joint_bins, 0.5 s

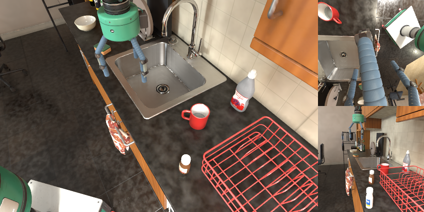R joints -45 5 25 86 0 64 45, 507 483 321, 0 0 -100, 0 -100 0, 127. Torso joints 165. Camera 731 43 736, -18 60 -78, 97 25 -3

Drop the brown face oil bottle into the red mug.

158 141 130 120 129 122 98 191 128
